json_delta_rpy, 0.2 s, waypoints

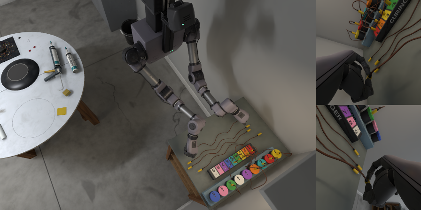R 681 -212 72, -3 -51 -86, 97 -21 10, 0, tips 15 35 108, 22 57 109, 5 44 65, -12 41 57, -27 38 53. L 694 251 75, 1 51 -86, -99 -14 -10, 0, tips 15 -35 108, 22 -56 110, 5 -44 65, -12 -41 58, -27 -38 53. Base. Camera 747 -468 1367, -33 20 -92, 53 85 -1

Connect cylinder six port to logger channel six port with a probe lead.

{"right": {"position": {"x": -6.9, "y": 10.3, "z": 19.9}, "rotation": {"roll": 9.0, "pitch": -0.9, "yaw": -1.1}, "thumb": {"thumb_x": 2.0, "thumb_y": 8.0, "thumb_z": -4.0}, "index": {"index_x": 0.0, "index_y": -7.0, "index_z": -4.0}, "middle": {"middle_x": 0.0, "middle_y": 1.0, "middle_z": -2.0}, "ring": {"ring_x": 0.1, "ring_y": 0.2, "ring_z": -0.5}, "little": {"little_x": 0.2, "little_y": 0.2, "little_z": -0.8}}, "left": {"position": {"x": -12.0, "y": -13.4, "z": 20.8}, "rotation": {"roll": -9.5, "pitch": -0.4, "yaw": 1.0}, "thumb": {"thumb_x": 3.0, "thumb_y": -14.0, "thumb_z": -7.0}, "index": {"index_x": -1.0, "index_y": 13.0, "index_z": -8.0}, "middle": {"middle_x": 0.0, "middle_y": -1.0, "middle_z": -2.0}, "ring": {"ring_x": 0.0, "ring_y": -1.0, "ring_z": -2.0}, "little": {"little_x": 0.1, "little_y": -0.4, "little_z": -1.3}}, "base": {"forward": -0.1, "left": 0.0, "turn_left": 0.0}}
